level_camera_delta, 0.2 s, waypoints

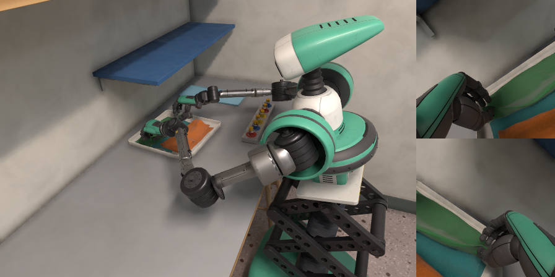R -180 710 1264, -44 89 11, -81 -45 37, 10, tips 15 34 124, 21 60 125, 4 59 125, -12 59 122, -28 61 109. L -278 710 1080, -35 88 32, 74 47 -48, 10, tips 15 -34 124, 20 -60 124, 4 -59 125, -13 -59 121, -28 -60 109. Base. Camera 760, -3 56 83, 100 5 0

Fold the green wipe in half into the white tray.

R499499501500500500511t500493500i500507501m500507500r500508500l500508500 L498498501500500500511t500507501i501493501m500493500r500492500l500492500 B500500500
